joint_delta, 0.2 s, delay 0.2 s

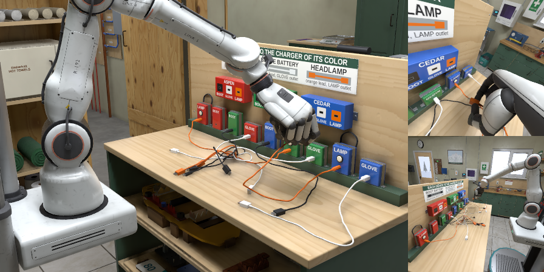R joints 18 8 112 -43 37 74, 628 -221 143, 25 16 -95, 33 -94 -7, 0, tips 26 53 154, 26 80 156, 9 64 89, -15 61 80, -31 59 72. Torso joints 517. Base. Camera -312 -1111 570, 55 78 -30, 81 -58 -2

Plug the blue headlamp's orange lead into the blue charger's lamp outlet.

R522556375619676403500t504523487i505479487m500500500r500500500l500500500 B500500500
